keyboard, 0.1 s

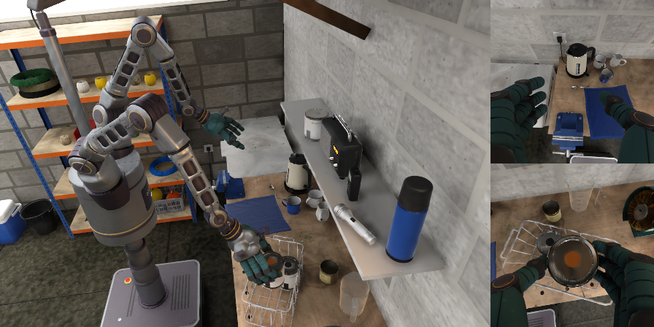R 19 1154 926, 55 83 -1, -4 1 -100, 100, tips 0 -64 231, 37 56 234, 0 64 235, -37 55 234. L -112 994 1713, 71 69 12, 15 1 -99, 126, tips 0 78 232, 37 -75 234, 0 -76 234, -37 -76 234. Camera 2273, -4 56 82, 100 7 0

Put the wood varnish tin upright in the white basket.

R> f16 x15
